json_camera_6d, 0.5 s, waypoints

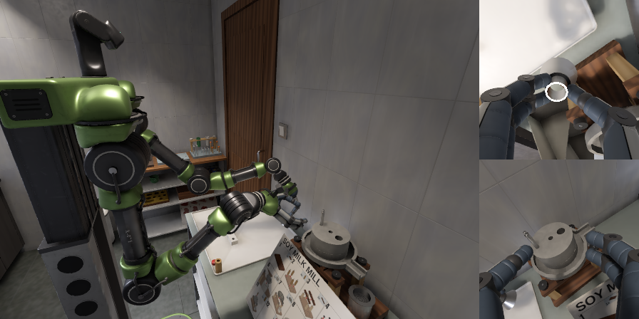R 197 178 746, 91 35 20, -4 57 -82, 62, tips 0 -40 145, 12 39 146, -12 39 146. L 221 254 1043, 1 99 12, 95 3 -31, 15, tips 0 16 145, 12 -17 146, -12 -16 146. Base. Camera 805, -1 -93 -36
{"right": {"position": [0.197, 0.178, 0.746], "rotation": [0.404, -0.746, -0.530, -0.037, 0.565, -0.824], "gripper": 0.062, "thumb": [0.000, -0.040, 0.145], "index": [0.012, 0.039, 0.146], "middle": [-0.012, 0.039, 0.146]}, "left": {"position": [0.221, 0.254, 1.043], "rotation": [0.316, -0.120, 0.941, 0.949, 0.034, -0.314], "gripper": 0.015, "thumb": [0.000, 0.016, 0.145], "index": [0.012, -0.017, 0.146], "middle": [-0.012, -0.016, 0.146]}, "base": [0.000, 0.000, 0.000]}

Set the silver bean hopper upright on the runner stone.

{"right": {"position": [0.176, 0.166, 0.741], "rotation": [0.722, -0.453, -0.523, 0.005, 0.759, -0.651], "gripper": 0.063, "thumb": [0.000, -0.041, 0.145], "index": [0.012, 0.040, 0.146], "middle": [-0.012, 0.039, 0.146]}, "left": {"position": [0.202, 0.168, 1.002], "rotation": [0.338, 0.464, 0.819, 0.941, -0.144, -0.307], "gripper": 0.000, "thumb": [0.000, 0.002, 0.139], "index": [0.012, -0.005, 0.141], "middle": [-0.012, -0.005, 0.142]}, "base": [0.000, 0.000, 0.000]}
